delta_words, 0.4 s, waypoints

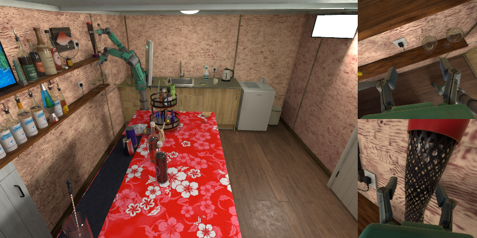R -1120 123 2605, -93 1 -38, -38 0 93, 84. L -951 461 2285, -66 74 13, 19 0 98, 91. Base. Camera 1951, 0 47 88, 100 1 0

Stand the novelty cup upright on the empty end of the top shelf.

R right 94 down 13 away 36 tipaway 0 L right 0 tipaway 0 B500500500
